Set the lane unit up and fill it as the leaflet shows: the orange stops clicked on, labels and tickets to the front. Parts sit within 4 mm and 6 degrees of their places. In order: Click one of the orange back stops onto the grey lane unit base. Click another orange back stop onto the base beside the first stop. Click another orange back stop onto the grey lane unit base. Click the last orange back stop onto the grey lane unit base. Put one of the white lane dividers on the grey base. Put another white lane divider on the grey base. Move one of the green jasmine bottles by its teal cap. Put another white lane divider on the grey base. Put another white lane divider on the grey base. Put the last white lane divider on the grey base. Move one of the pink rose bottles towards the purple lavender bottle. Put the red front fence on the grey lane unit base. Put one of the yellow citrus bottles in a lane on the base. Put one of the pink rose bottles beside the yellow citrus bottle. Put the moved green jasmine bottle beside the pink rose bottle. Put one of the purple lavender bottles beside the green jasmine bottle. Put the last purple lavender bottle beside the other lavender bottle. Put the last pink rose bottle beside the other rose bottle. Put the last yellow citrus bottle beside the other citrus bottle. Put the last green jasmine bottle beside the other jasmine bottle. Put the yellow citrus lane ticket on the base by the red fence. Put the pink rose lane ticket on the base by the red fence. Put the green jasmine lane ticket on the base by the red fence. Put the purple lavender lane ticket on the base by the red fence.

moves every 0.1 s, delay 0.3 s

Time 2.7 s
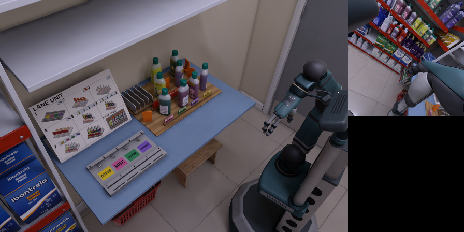C547 R597705430500600499415500448096t515488623i521606624m504606625e667722479

hold
R500499500
R500497500e500497500
R500493500e500493500
R500490500e501489501
R500487500e501486500
R500483500e501483500
R500480500e500480500
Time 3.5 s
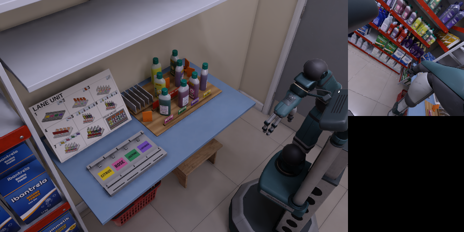C547 R597704430500600499415500448096t515488623i521606624m504606625e667721479

R500477500e499478499
R500474500e497477498
R500473500e496477498
R500475500e498477498
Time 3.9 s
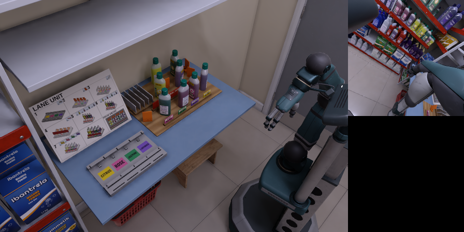C547 R597697430500600499415500448096t515488623i521606624m504606625e667714479

R500478500e500478500
R500477501e500478500
R500477501e500478500
R500478500e500478500
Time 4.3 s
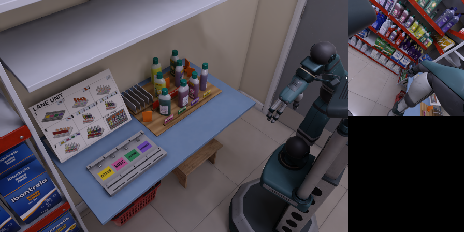C547 R596686430500600499415500448096t515488623i521606624m504606625e666704478

R501480500e501479501
R501479500e500479500
R500479500e500479500
R499479500e500478500
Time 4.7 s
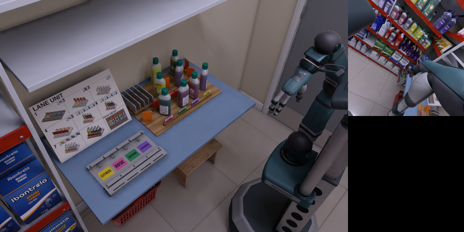C547 R596677430500600500415500448096t515488623i521606624m504606625e666695478

R500478500e500478500
R501478500e500478500
R500479500e501479500
R500480500e501479501
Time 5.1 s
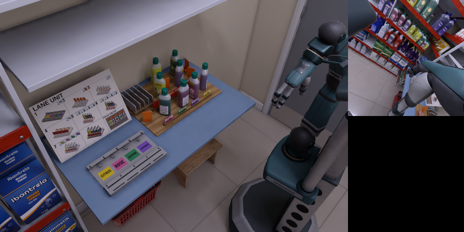C547 R596668430500600500415500448096t515488623i521606624m504606625e666686478

R500479500e501479500
R500479500e501478500
R500477500e500478500
R500478500e500478500
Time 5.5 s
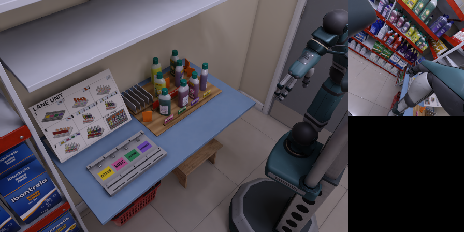C547 R597659430500600499415500448096t515488623i521606624m504606625e666677478

R500479500e501479500
R500478500e500478500
R500478501e500478500
R500477500e499478500
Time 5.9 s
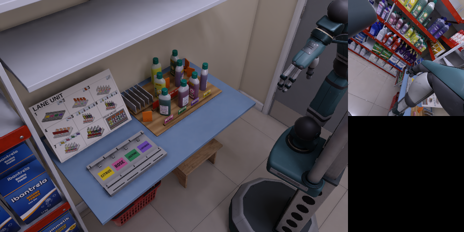C547 R597650430500600499415500448096t515488623i521606624m504606625e666668478

R500478500e500478500
R500478500e500478500
R500478500e500478500
R500479500e501478501
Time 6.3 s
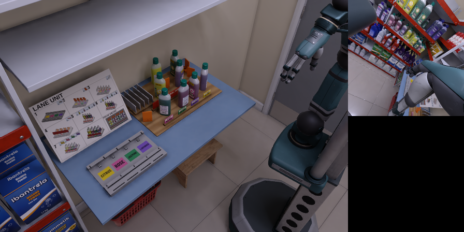C547 R597641430500600499415500448096t515488623i521606624m504606625e666659478

R500478500e500478500
R500478501e500478500
R500478500e500478500
R500479500e501478501
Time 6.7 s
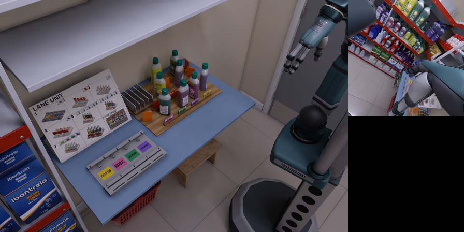C547 R596632430500600499415500448096t515488623i521606624m504606625e666650478

R501477500e500478500
R500478500e500478500
R500478500e500478500
R500478500e500478500
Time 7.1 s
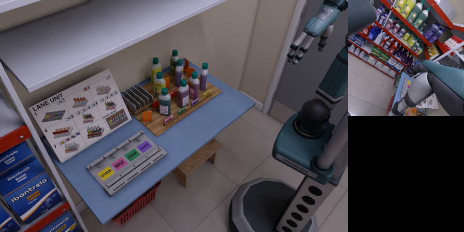C547 R596623430500600499415500448096t515488623i521606624m504606625e666641478

R500478501e501478500
R500481500e503478502
R500484500e505479503
R500487500e504483502
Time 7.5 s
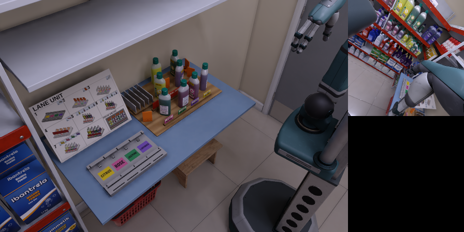C547 R597614430500600499415500448096t515488623i521606624m504606625e666632478

R500490500e501489501
R500493500e500494500
hold
hold
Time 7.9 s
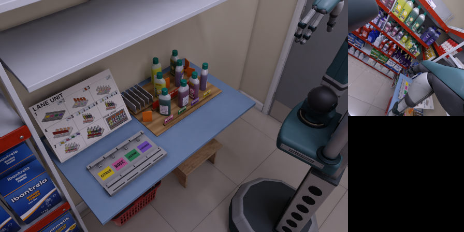C547 R597607430500600499415500448096t515488623i521606624m504606625e667623479

hold
B501500502
B503500507
B506500515
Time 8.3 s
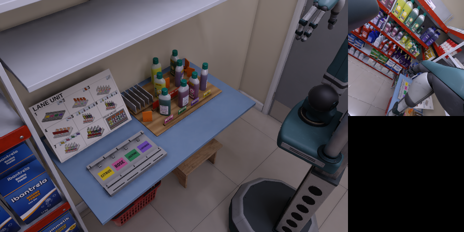C547 R597605430500600499415500448096t515488623i521606624m504606625e667622479

B509500523
B513500531
B516501538
B519501546
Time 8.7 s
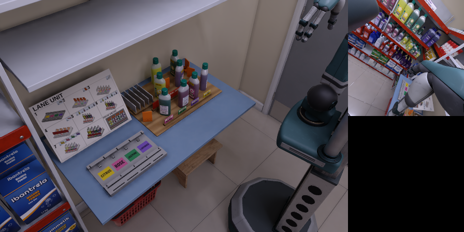C547 R596605429500600499416500446096t515488623i521606624m504606625e666622479

R500500500 B521501552
B524501558
B527502564
B529502570
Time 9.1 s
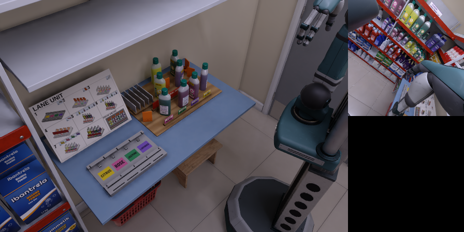C547 R595605425500600499423500436096t515488623i521606624m504606625e659622483

B531502574
B532502577
B534503581
B535503584
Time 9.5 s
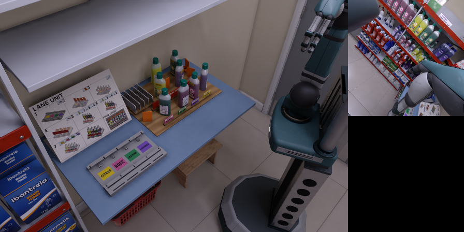C547 R593605419501600500436500423096t515488623i521606624m504606625e646622488

B536503585
B536503586
B537503588
B537503588
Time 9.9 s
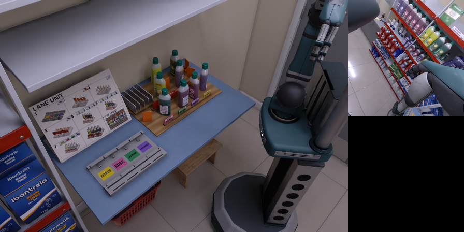C547 R593605411501600500456500410096t515488623i521606624m504606625e628622490

B536503586
B535503585
B534503582
B533503579
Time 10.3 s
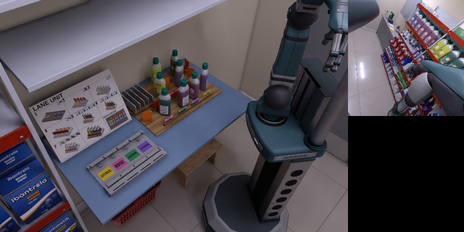C547 R594605402501600500480500402096t515488623i521606624m504606625e609622487

B531503574
B529503570
B528502565
B525502558
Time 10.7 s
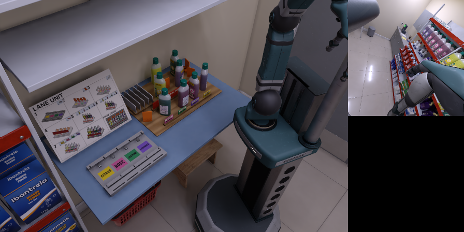C547 R598605394501600500504500400096t515488623i521606624m504606625e592622481

B523502553
B520502548
B517502541
B513501533
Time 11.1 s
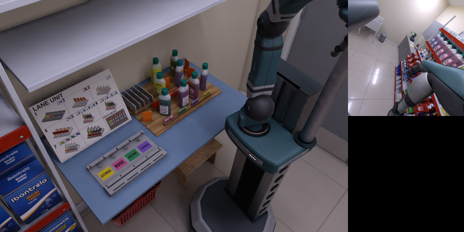C547 R602605389501600500522500403096t515488623i521606624m504606625e580622472

B510501526
B507501519
B504501512
R499500500 B504501505
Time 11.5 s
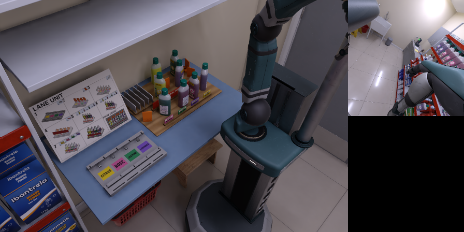C547 R605605386501600500533500406096t515488623i521606624m504606625e573622466

B511501502
B524501500
B538501496
B550500492
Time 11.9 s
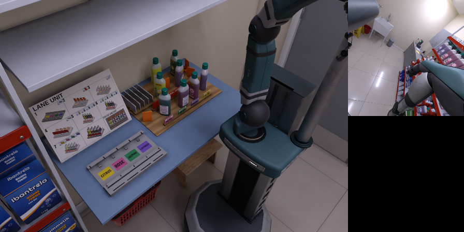C547 R606605385500600500536500407096t515488623i521606624m504606625e571622464

B559500491
B564500491
B565499492
B563499492
